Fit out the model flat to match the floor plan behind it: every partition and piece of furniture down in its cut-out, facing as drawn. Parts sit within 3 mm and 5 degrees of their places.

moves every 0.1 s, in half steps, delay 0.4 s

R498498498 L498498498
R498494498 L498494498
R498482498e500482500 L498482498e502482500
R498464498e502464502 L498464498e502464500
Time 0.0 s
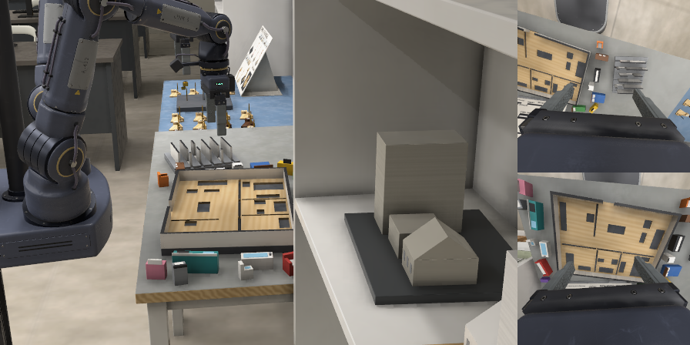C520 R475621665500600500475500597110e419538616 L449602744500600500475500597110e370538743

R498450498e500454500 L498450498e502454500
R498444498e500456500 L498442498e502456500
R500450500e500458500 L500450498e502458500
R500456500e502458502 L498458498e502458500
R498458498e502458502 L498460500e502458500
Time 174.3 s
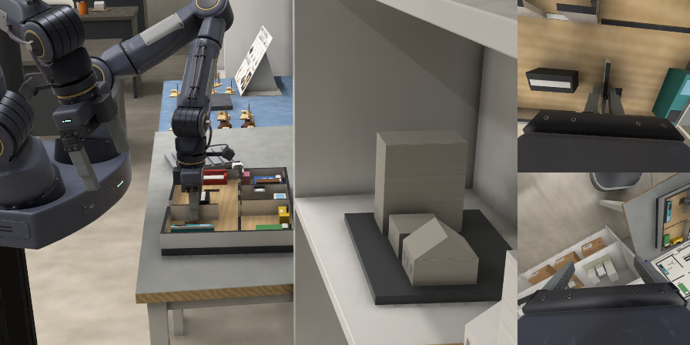C520 R439600531523596515524479595110e364517563 L460673655500600500502500400016e472558708

L504440522500488500500
L509450539500476500530
L517468566500462500500
L522486585500450500500
L527498601500440500500
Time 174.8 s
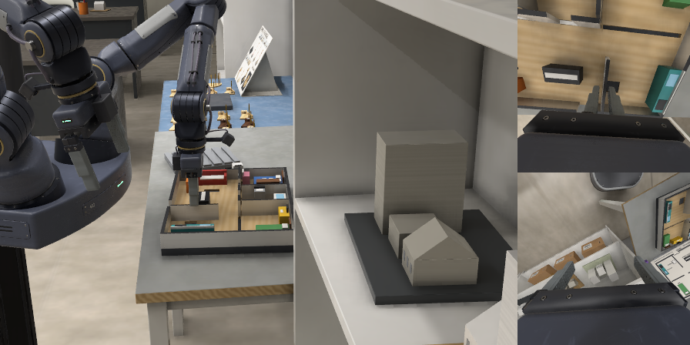C520 R439600531523596515524479595110e364517563 L461662656500600500505500400016e465549713

L529502603500438500500
L530502607500436500500
L528502605500438500500e450488543
L528504607500438500500e456494538
L528504609502436500500e461496531
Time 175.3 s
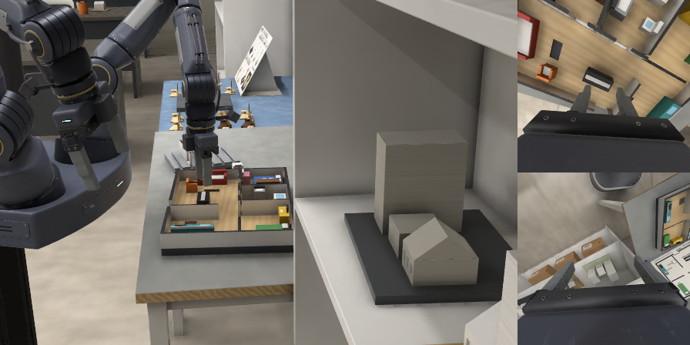C520 R439600531523596515524479595110e364517563 L467658678500600500549500413046e449540727

L530502607502436500500
L527502603500438500500
L528502607500436500500
L528502605502438500500
L527506599502440500500
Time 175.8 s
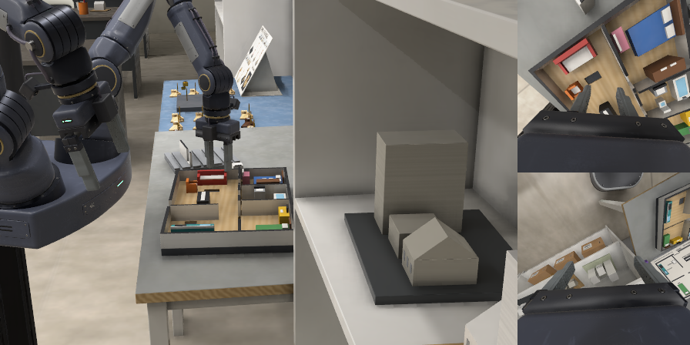C520 R439600531523596515524479595110e364517563 L475659706500600500588500453046e438538736

L525510591500446500500
L518518570500458500500
L512524549502470500500
L504522526502484498500
L501516508
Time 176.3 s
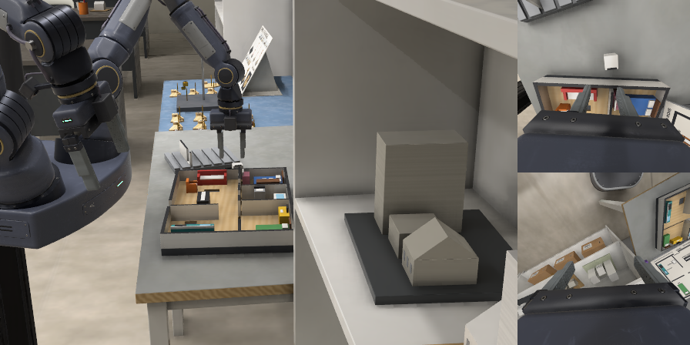C520 R439600531523596515524479595110e364517563 L482660732500600500600500506046e434541741

hold
hold
hold
L498500500500502500500
L498504500
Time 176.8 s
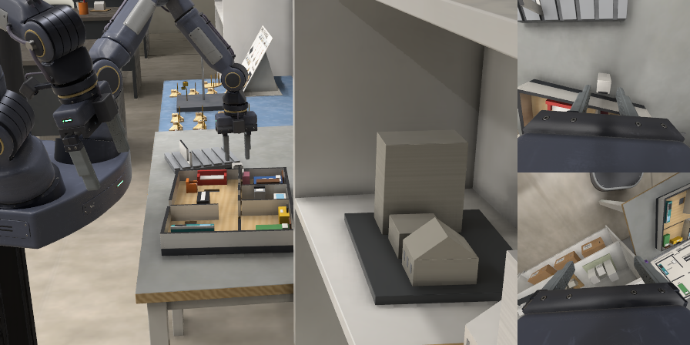C520 R439600531523596515524479595110e364517563 L484665739500600500598500520046e436545744

L498512500500504500500
L498520500500504500500
L498528500
L498528500500502500500
L498522500
L498514500
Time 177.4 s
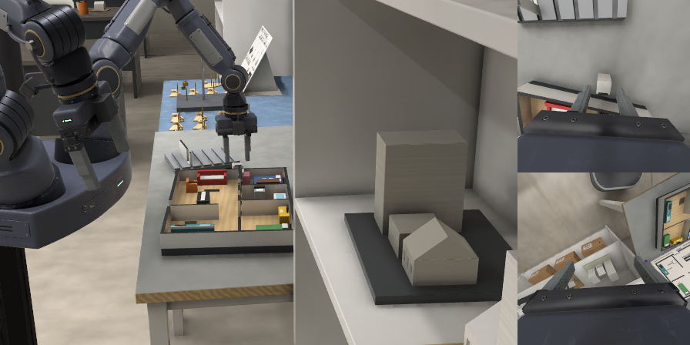C520 R439600531523596515524479595110e364517563 L484667739500600500598500518046e438547745

L498506500
hold
hold
L498498498500500500460
L498498498500500500460
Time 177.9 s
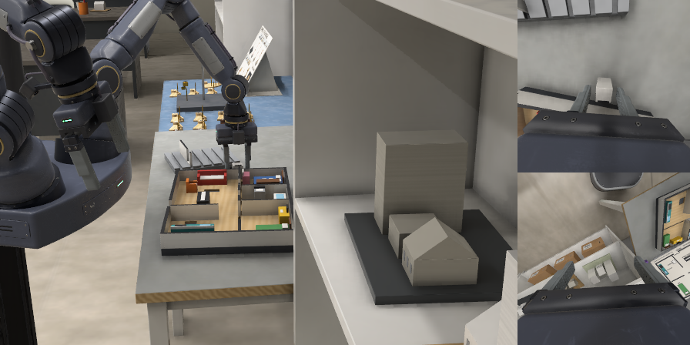C520 R439600531523596515524479595110e364517563 L484673739500600500599500517046e440550746

L498498500500500500460
hold
hold
L498500498500500500464
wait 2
L498498500
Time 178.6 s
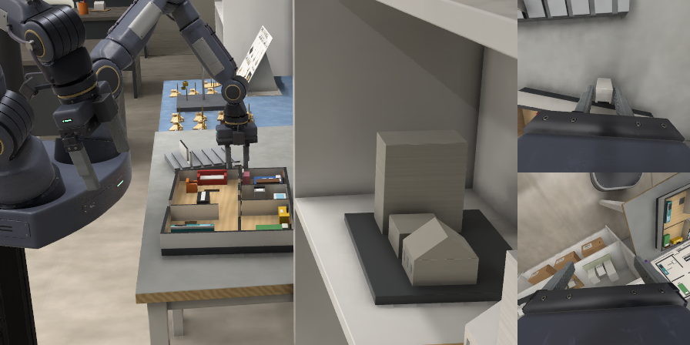C520 R439600531523596515524479595110e364517563 L484673739500600500599500517027e440550746

L498490500
L498476500
L498454500e473474496
L498436498
L495426495
L495424485
L488434465500502500500
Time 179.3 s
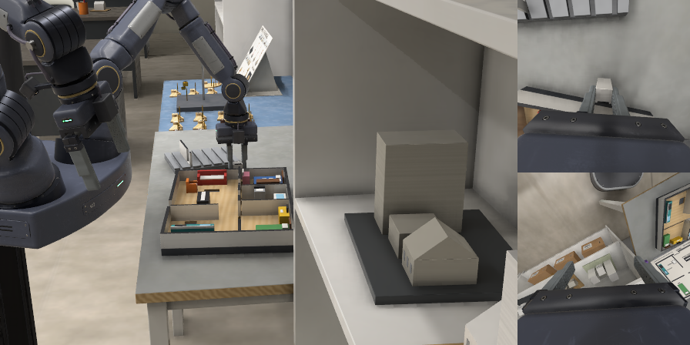C520 R439600531523596515524479595110e364517563 L484670739500600500599500517027e438547745

L482454442
L474474419500504500500
L470488406498506500500
L466494396498506500500
L466496392500506500500
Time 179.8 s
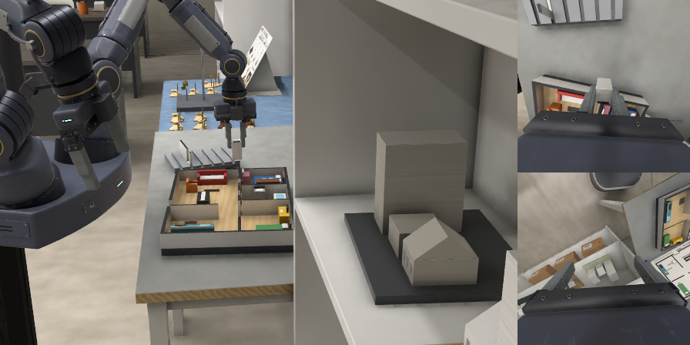C520 R439600531523596515524479595110e364517563 L482653734500600501599500516027e430536738

L468496394500506500500e518492477
L466496396e523498478
L466496394498504500500
L466496394498506500500
L466496394500506500500
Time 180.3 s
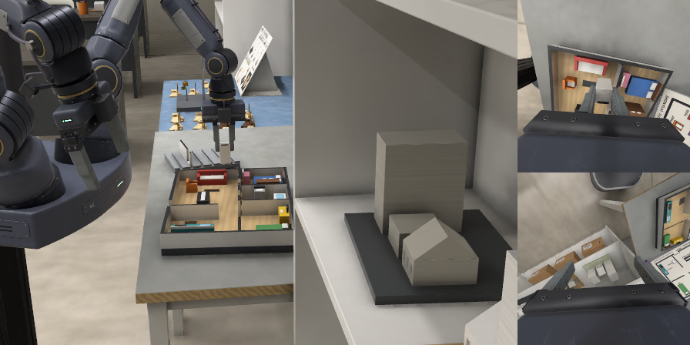C520 R439600531523596515524479595110e364517563 L475650708500600501599500511027e432531730

L466496394500506500500
L466496392498506500500
L468496396498506500500
L467498398e556518444
L470504406500504500500
